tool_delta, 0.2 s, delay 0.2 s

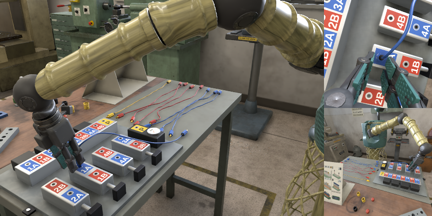R -258 457 644, 17 96 22, 84 -3 -54, 25. Camera 548, 0 42 91, 100 1 0

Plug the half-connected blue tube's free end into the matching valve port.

R503503435501497498497
